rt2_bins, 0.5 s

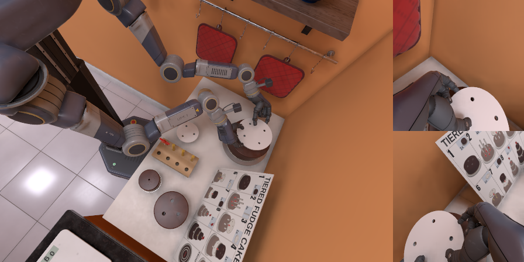R 649 -3 151, 71 39 -59, 23 -92 -33, 37, tips 15 11 124, 15 83 125, 6 43 74, -10 40 66, -21 39 59. L 728 93 147, 22 -78 -58, -81 -47 33, 36, tips 15 -12 125, 15 -82 125, 6 -43 74, -10 -40 66, -21 -39 59. Base. Camera 461 -346 851, -1 40 -92, 96 25 10

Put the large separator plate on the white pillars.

0 129 128 119 131 138 124 198 128 128 128 128 127 128 128 128 128 128 128 128 128 128 128 131 127 118 132 137 123 198 128 128 128 128 128 128 128 128 128 128 128 128 128 128 128 128 128 128
